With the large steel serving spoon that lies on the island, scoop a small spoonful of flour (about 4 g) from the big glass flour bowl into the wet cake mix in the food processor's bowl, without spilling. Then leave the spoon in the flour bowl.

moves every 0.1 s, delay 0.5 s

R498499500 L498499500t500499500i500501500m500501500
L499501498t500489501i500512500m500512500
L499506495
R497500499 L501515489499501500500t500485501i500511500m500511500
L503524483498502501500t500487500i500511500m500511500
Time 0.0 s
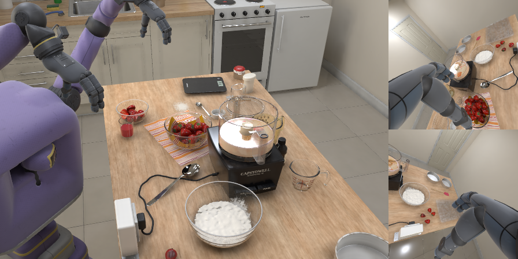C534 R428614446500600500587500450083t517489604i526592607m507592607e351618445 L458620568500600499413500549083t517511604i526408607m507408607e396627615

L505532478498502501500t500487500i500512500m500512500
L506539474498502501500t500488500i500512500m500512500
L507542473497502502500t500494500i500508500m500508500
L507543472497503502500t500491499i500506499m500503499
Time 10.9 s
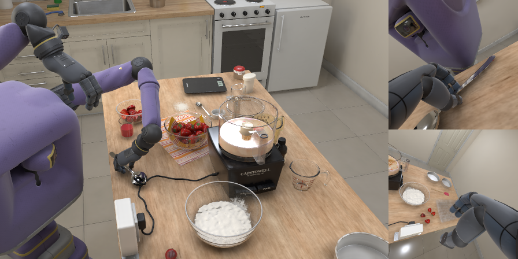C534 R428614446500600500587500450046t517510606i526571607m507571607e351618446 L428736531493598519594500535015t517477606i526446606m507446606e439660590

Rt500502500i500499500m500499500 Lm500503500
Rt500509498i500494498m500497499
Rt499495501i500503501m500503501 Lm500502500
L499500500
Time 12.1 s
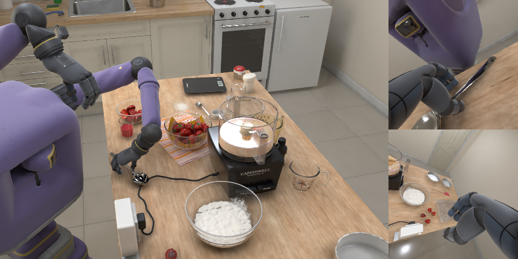C534 R428614446500600500587500451027t517519606i526562607m507562607e350618445 L428735531493598519593500536034t517485606i526435607m507435607e439659591

R491536517503481499500 L511488499499482499500
R491536518504481500500 L512491499499482499500
R491535517504481500500e499516476 L513492499499482499500e494498510
R491535516503481500500 L513493499499482499500
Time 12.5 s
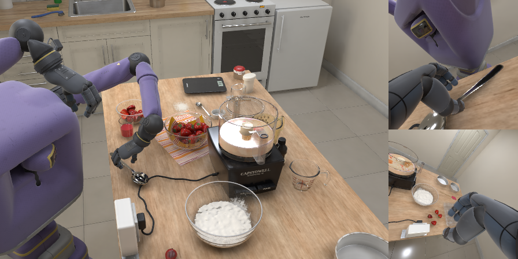C534 R426624451501600502594500467027t517519606i526562607m507562607e343617431 L430727531490598517586500551034t517485606i526435607m507435607e436657596

R491536516503482500500 L512493499499482499500
R492536517503482501500 L512493499499482498500
R492535517503481501500 L512493499499482498500
R492535517503481501500 L512493499499482498500
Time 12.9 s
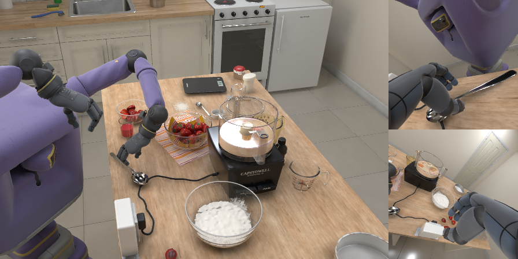C534 R423641458500600508600500495027t517519606i526562607m507562607e340622416 L435723530487598513569500572034t517485606i526435607m507435607e432657603

R492535516503481501500e511523488 L512492499500482498500
R492535516503481501500 L512492499500482499500
R491535517503482502500 L512493499499482498500
R492534517503483502500 L512493499499482498500
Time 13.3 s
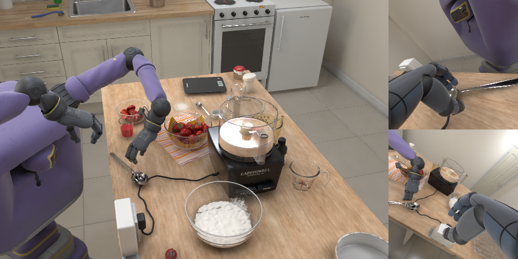C534 R419657466497599511597500524027t517519606i526562607m507562607e342630408 L442720530486599507546500589034t517485606i526435607m507435607e429657608

R493530515503484501500 L512492499500482498500
R495523511502487501500 L511493499500483498500
R496515507501491501500 L509494499500485499500
R497508504 L507494499500488499500
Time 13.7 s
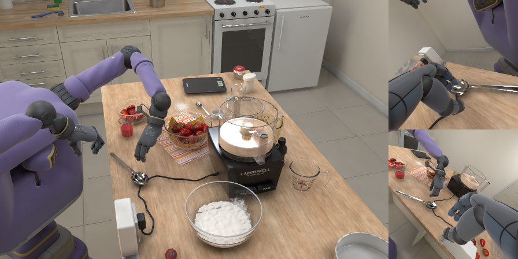C534 R416673473492599514586500550027t517519606i526562607m507562607e347640402 L448717530486599503520500598034t517485606i526435607m507435607e426657612

R497503502500498500500 L505495499500491499500
R498500500500499500500e500498501 L502497500500495499500
Re500498501
hold
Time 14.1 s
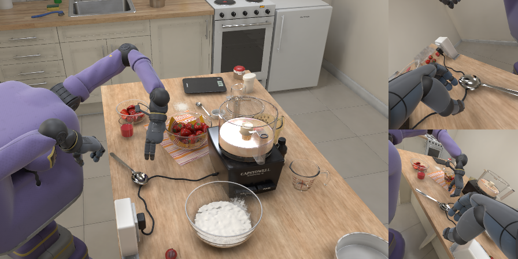C534 R414685479486598515573500568027t517519606i526562607m507562607e353651401 L454715530489599499493500600034t517485606i526435607m507435607e423656615

hold
hold
R498498500
R497497499
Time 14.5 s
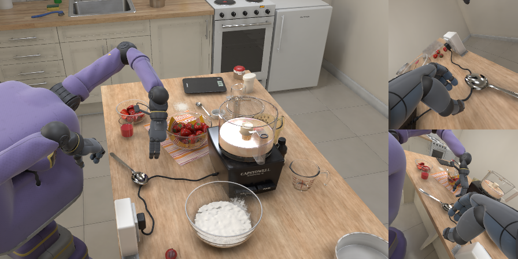C534 R413687480485598515571500570027t517519606i526562607m507562607e354652401 L456714529490599498482500598034t517485606i526435607m507435607e421654616

hold
hold
R498499500
hold
hold
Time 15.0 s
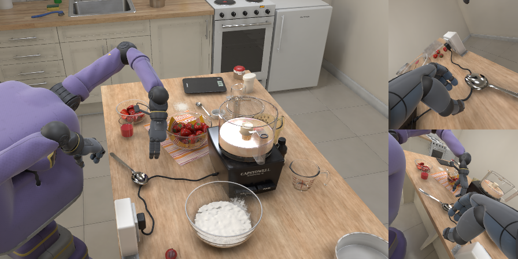C534 R413687480485598515571500570027t517519606i526562607m507562607e354652401 L456714529490599498482500598034t517485606i526435607m507435607e421654616

hold
L500498500500501498500
L502498499500502495500
L505498499500503492500
L506497499500503489500e499494498
L508496499499504486500e498492498
L510494499499506484500e498493498
L512493499499507482500e497494500
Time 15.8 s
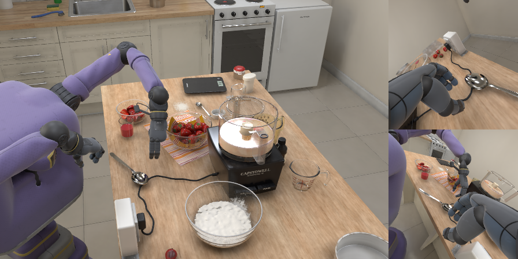C534 R413686480485598515571500570027t517519606i526562607m507562607e354652401 L456714530491600498483501599034t517485606i526435607m507435607e421654616

L514491499499508480500e497495500
L515488499498508478500e496494501
L516486500498508476500e495494502
L515483500499509475500e494495503
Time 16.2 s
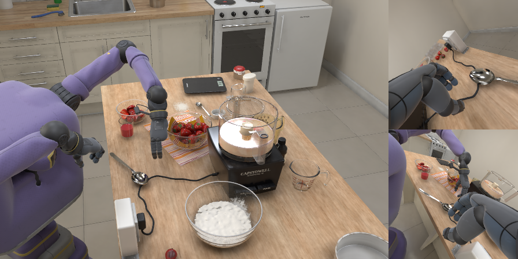C534 R413686480485598515571500570027t517519606i526562607m507562607e354652401 L460713529507600498488503599034t517485606i526435607m507435607e420652616

L515481500499510475500e494496503
L514478500498510474500e493497505
L512475500498510472500e492497506
L508474500498511471500e492497506
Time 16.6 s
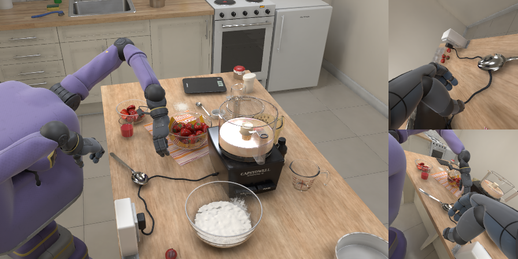C534 R413686480485598515571500570027t517519606i526562607m507562607e354652401 L468709529536593494501506600034t517485606i526435607m507435607e418650617

L505472499498513471500e492498506
L500471498499514471500e492499506
L496471497500515470500
L490471497500516469500
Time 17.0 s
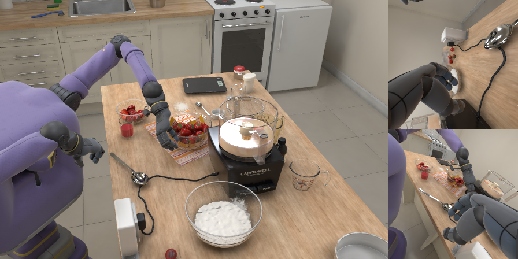C534 R413686480485598515571500570027t517519606i526562607m507562607e354652401 L476701529567573485518503598034t517485606i526435607m507435607e415649619

L485473497500517469500
L480476498500518470500e491504508
L477479499500519471500e492506509
L474483499501519472500e493509509
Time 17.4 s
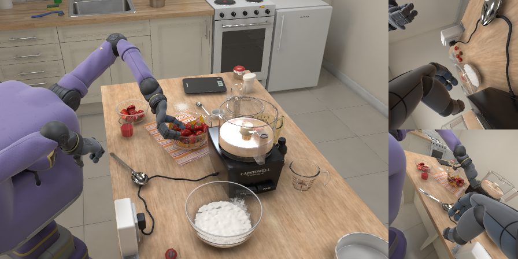C534 R413686480485598515571500570027t517519606i526562607m507562607e354652401 L479689528588537469536492593034t517485606i526435607m507435607e411648622

L471488500501519473500e494511509
L469493501501519475500e495513509
L467498502502520475500e496514509
L465504503504520476500e497515507
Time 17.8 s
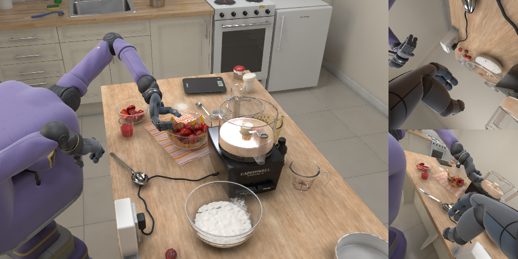C534 R413687480485598515571500570027t517519606i526562607m507562607e354652401 L474676526584497447550470581034t517485606i526435607m507435607e406649626

L465508504505520477500e498515506
L465513505505521477500e500516505
L466517506506521478500e501515504
L468521508508520479500e502517503
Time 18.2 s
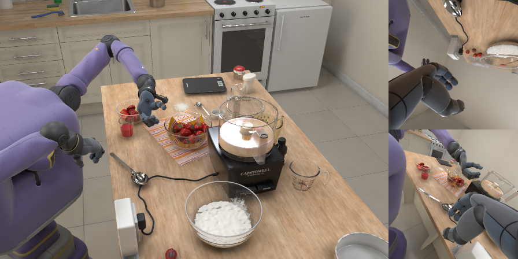C534 R413686480485598515571500570027t517519606i526562607m507562607e354652401 L461670526558469425555446564034t517485606i526435607m507435607e402654630

L471524509509520480500e502517504
L474526511509520480500e504514501
L477528512510519481500e504514501
L480528513510518482500e505513499
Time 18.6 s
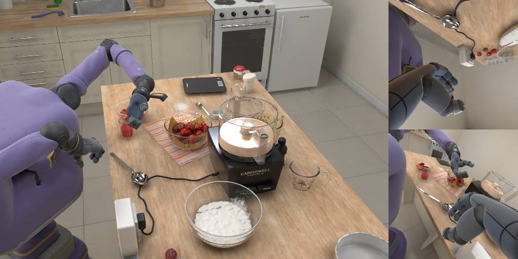C534 R413686480485598515571500570027t517519606i526562607m507562607e354652401 L446674527519462410548423543034t517485606i526435607m507435607e400660634

L483528514511518483500e505512500
L487527515511517485500e506512499
L491526515511515485500e507512497
L494525515512514486500e507512498
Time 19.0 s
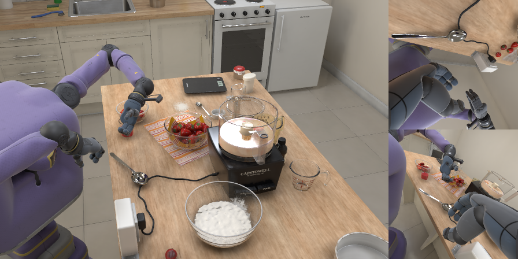C534 R413686480485598515571500570027t517519606i526562607m507562607e354652401 L432686531480475405531407518034t517485606i526435607m507435607e400666635

L496522515511513487500e506509498
L498520515511512488500e506507498
L500518515510510489500e505508498
L502515513509509490500
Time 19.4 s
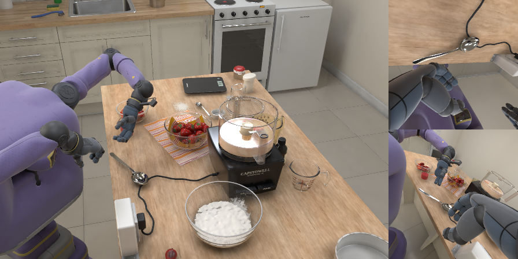C534 R413686480485598515571500570027t517519606i526562607m507562607e354652401 L424699537452499413509400497034t517485606i526435607m507435607e401670635

L503513512509508491500
L503511511509507492500
L503509510508506493500
L503507508506505494500
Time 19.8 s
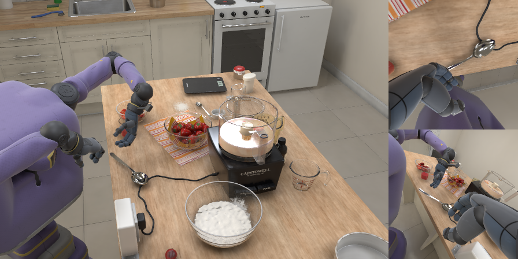C534 R413686480485598515571500570027t517519606i526562607m507562607e354652401 L422711544437524426488403479034t517485606i526435607m507435607e403674635

L502505506505504495500
L501503505504503496500e503504500
L501501503502502497500e503505499
L500500502
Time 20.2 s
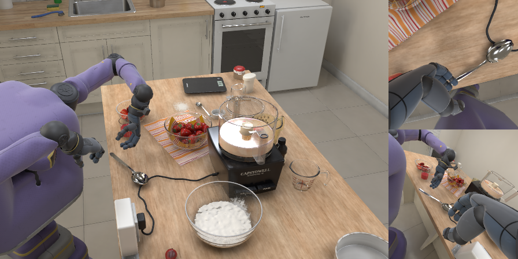C534 R413686480485598515571500570027t517519606i526562607m507562607e354652401 L424718551433542438472409468034t517485606i526435607m507435607e404676634

hold
L498499500501500500500
hold
hold
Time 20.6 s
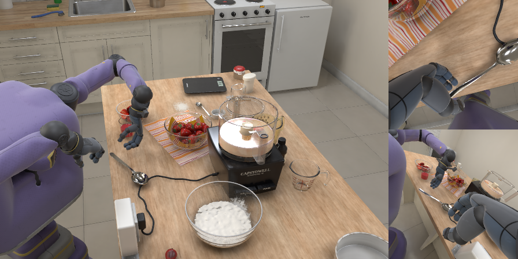C534 R413686480485598515571500570027t517519606i526562607m507562607e354652401 L425721554433551447464414463034t517485606i526435607m507435607e405676634

R499501504
R501504509500501500500
R505510517
R508514525500501500500
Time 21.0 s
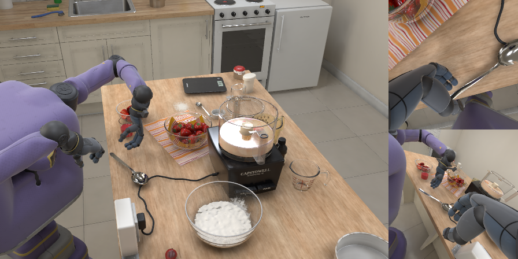C534 R413686480485598515571500570027t517519606i526562607m507562607e354652401 L426722555433553448462415463034t517485606i526435607m507435607e405677634

R510518533500502500500
R511521538
R512522540500502499500e523500531
R513522540
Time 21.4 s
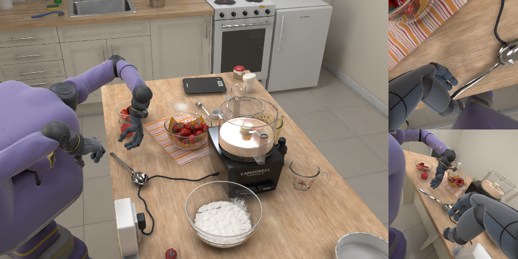C534 R413688482485598515572500570027t517519606i526562607m507562607e355652402 L426722555433553448462415462034t517485606i526435607m507435607e405677634

R513522540500502500500
R512523540501502500500e524521533 Le502501500
R512523539501502499500e524535530
R512523537500502499500e521538531
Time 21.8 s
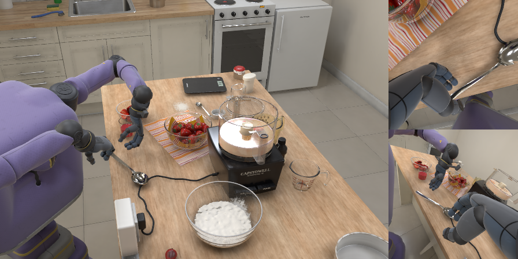C534 R418696496485598515573501568027t517519606i526562607m507562607e364653412 L426722555433553448462415462034t517485606i526435607m507435607e405677634

R510525532e515531529
R507526526500501499500e511526526
R504525517e507527517
R502522510e504523510
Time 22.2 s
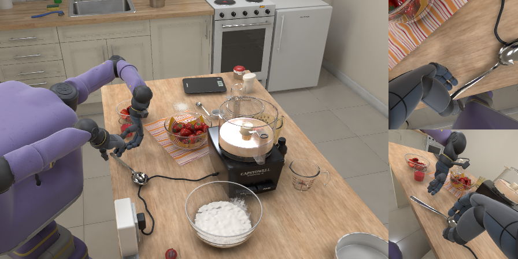C534 R423706515485598515575501566027t517519606i526562607m507562607e374656428 L426722555433553448462415462034t517485606i526435607m507435607e406677634

R500515505e502516506
R500509503e501512504
R499503501
hold
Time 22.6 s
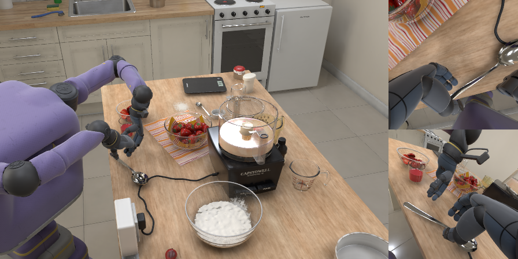C534 R428718529486598515576501565027t517519606i526562607m507562607e381670440 L426722555433553448462415462034t517485606i526435607m507435607e406677634

hold
R499501500
R499505500
R499509501e500514501
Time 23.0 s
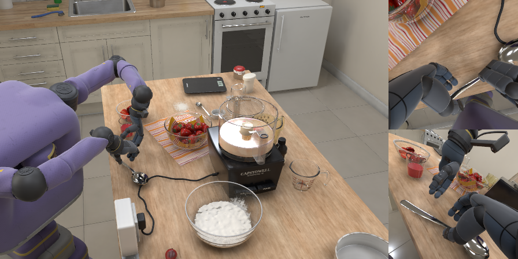C534 R429726532487598516576500565027t517519606i526562607m507562607e382678444 L426721555433553448462415462034t517485606i526435607m507435607e406677634

R500512501e500521502
R500515501500501500500e500518503
R500515501
R500512501
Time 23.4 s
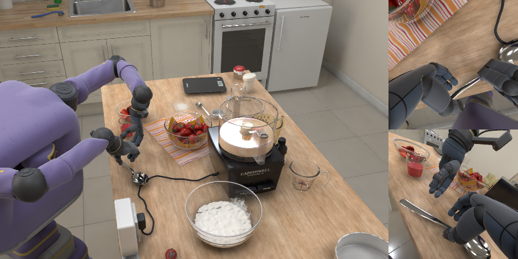C534 R429727533487598516576500565027t517519606i526562607m507562607e382679444 L426722555433553448462415462034t517485606i526435607m507435607e406677634

R499509500e499513502
R498506499e498515501
R498504499e498512501
Rm500501500
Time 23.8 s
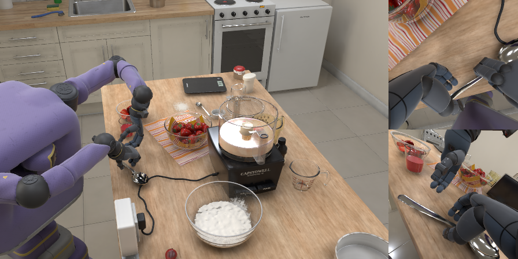C534 R429733533486598516577500564027t517519606i526562607m507562607e382685444 L426722555433553448462415462034t517485606i526435607m507435607e406678634

R498504499
hold
R498504499500500501500m500502501
hold
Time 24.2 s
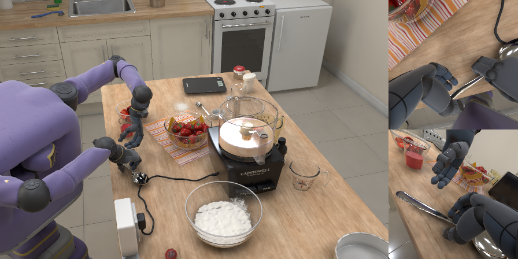C534 R430736534487598516577499564027t517519606i526561606m507561606e382690445 L426721555433553448462415462034t517485606i526435607m507435607e406677634

R498503498t500505500i500496501m500497501
R498501498
R497499499t500505500m500496500
Rt500504500i500495500m500495500
Rt500504500i500494500m500494500
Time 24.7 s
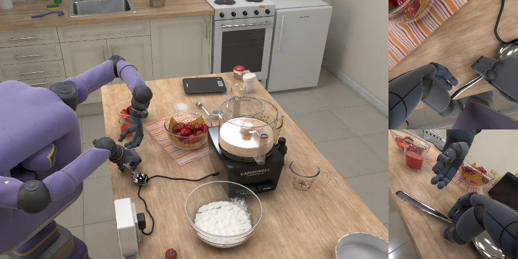C534 R430736534488598517577499564026t517519606i526561606m507561606e381691445 L426722555433553448462415462034t517485606i526435607m507435607e406677634

Rt500504500i500495500m500495500
Rt500504500i500495500m500495500
Rt500501500i500499500m500499500
R498499499t500507498i500494498m500497499
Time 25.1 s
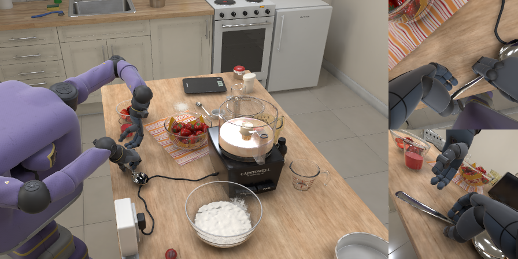C534 R430736534487598516577499564019t517523606i526558607m507558607e381691445 L426722555433553448462415463034t517485606i526435607m507435607e406677634

R498495499t501515494i500489495m500494497
R498491499t502518493i500487494m500493497
R499488499t501507497i500494497m500498499
R499488499t500498501i500499500m500502501
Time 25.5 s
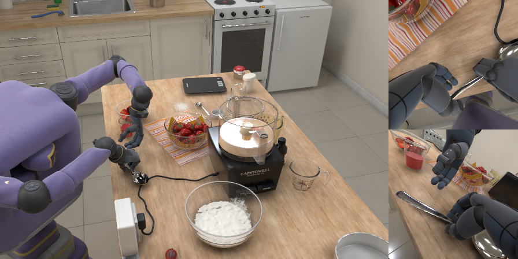C534 R430736534487598516577500564009t517528606i526552607m507552607e381691445 L426722555433553448462415463034t517485606i526435607m507435607e406677634

R498491500
R498494500t500494503i500503502m500503502
Rt500498501i500500501m500502501
Ri500499500m500501501
